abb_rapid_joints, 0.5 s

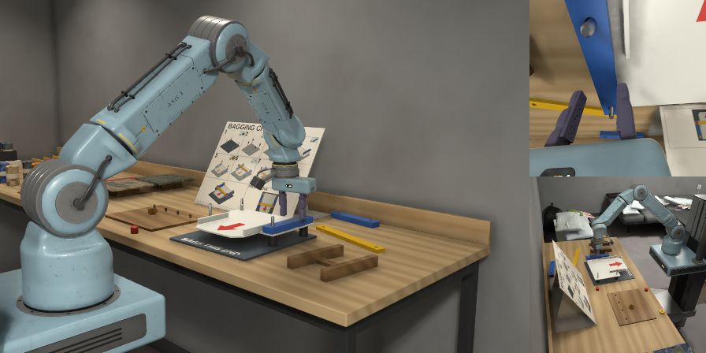R joints 8 45 17 89 -31 54 -8, 637 30 80, 4 0 -100, -17 98 0, 42. Torso joints 488. Base. Camera -348 -861 379, 71 69 -16, 70 -71 1
MoveAbsJ [7.8,44.9,17.0,89.5,-30.8,53.6,-8.4], vmax, fine, tool0;
g_MoveTo 42.0;
Set_torso [487.6];
Set_base [0.0,0.0,0.0];

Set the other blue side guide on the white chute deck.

MoveAbsJ [10.4,48.7,23.6,78.5,-42.4,52.2,-42.5], vmax, fine, tool0;
Set_base [0.0,0.2,0.0];
